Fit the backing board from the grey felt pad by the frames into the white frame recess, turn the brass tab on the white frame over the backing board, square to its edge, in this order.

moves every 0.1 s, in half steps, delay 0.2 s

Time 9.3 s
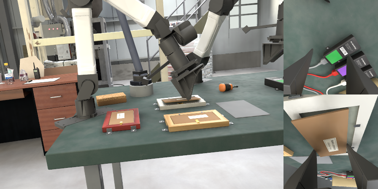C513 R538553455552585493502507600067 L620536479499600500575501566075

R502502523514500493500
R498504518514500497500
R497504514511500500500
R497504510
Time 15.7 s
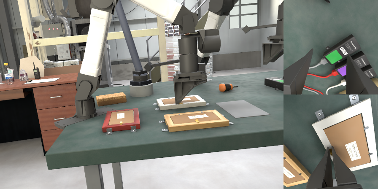C513 R529556446506600499528499596006 L620536479499600500575501566075

R501500504506546500500
R503498503506546500500
R503498503506546498500
R503498503504546499500
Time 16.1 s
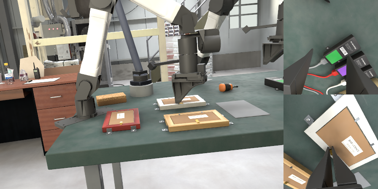C513 R529555447506600500553497585006 L620536479499600500575501566075

R503498503506544498500
R503498503506544500500
R503498503506544500500
R505498502506546500500
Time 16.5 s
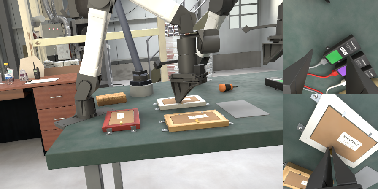C513 R530555448506600500574495567006 L620536479499600500575501566075

R505498502506546498500
R505498502506546498500
R505498502506544498500
R505498502506544500500
